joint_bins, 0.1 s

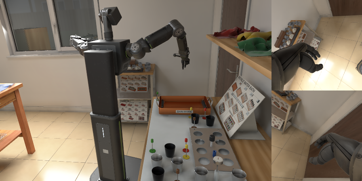R joints -39 130 -4 94 140 -4 -7, 550 -451 242, 7 4 -100, 100 -4 7, 40, tips 12 13 105, 20 66 105, 5 65 105, -9 34 55, -18 33 50. L joints 109 59 -117 115 79 -64 46, 477 233 255, -29 10 -95, -93 20 30, 21, tips 13 -22 104, 20 -56 106, 5 -56 105, -8 -33 56, -18 -33 50. Torso joints 852. Base. Camera -1256 -768 709, 86 38 -35, 39 -92 -6

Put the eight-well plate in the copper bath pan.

144 116 121 129 105 120 141 127 128 128 128 128 128 128 128 128 128 128 128 128 128 128 128 128 128 128 128 128 128 128 68 128 128 128 128 128 128 128 128 128 128 128 128 128 128 128 128 128 128 128
